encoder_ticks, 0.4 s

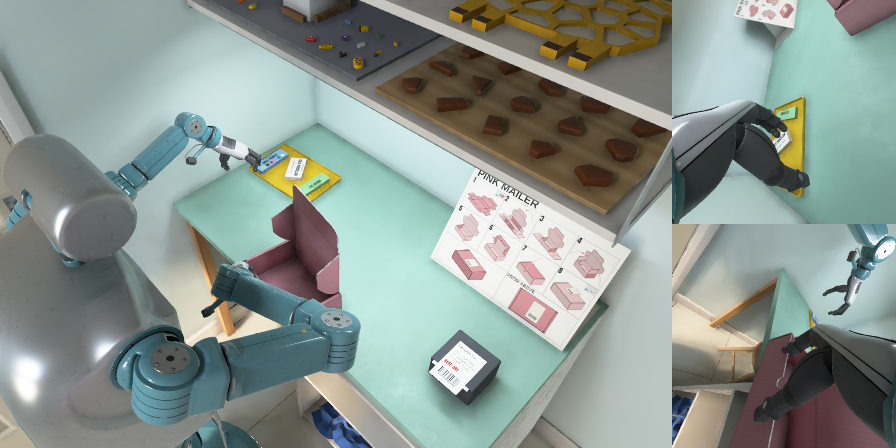R joints 73 18 -103 119 23 -67 43, 366 42 899, 29 -12 -95, 41 91 1, 93, tips 15 -8 124, 21 97 127, 4 102 125. L joints 45 37 -11 68 55 -69 -57, 610 418 938, 21 23 -95, -72 70 1, 72, tips 15 -3 124, 21 -90 126, 4 -90 125. Torso joints 349. Base. Camera 4 -687 1962, 46 51 -73, 73 -69 -3
2883,2254,877,3401,2309,1289,2537,93,15,-8,124,21,97,127,4,102,125,2560,2464,1927,2820,2668,1258,1405,72,15,-3,124,21,-90,126,4,-90,125,349,0,0,2048

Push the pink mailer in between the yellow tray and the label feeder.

2926,2308,763,3376,2298,1557,2341,93,15,-9,124,21,101,125,4,101,125,2560,2465,1927,2821,2668,1257,1406,72,15,-4,124,22,-90,125,4,-90,126,348,0,0,2048
